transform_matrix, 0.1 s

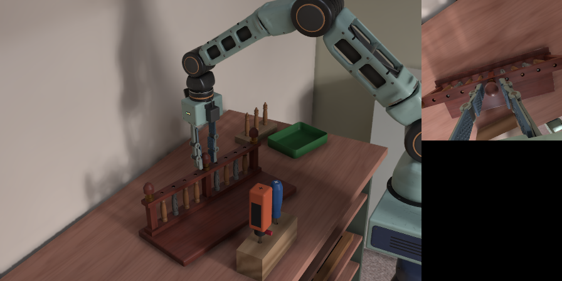R 588 40 159, -1 0 -100, -27 -96 0, 39. Base. Camera -139 1143 938, 47 -74 -48, -85 -52 -4
matrix: 0.962 -0.272 -0.009 0.588 -0.272 -0.962 0.001 0.040 -0.009 0.002 -1.000 0.159; gripper: 0.039
base: 0.000 0.000 0.000

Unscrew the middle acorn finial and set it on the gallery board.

matrix: 0.733 -0.680 -0.011 0.588 -0.680 -0.733 0.002 0.040 -0.009 0.006 -1.000 0.159
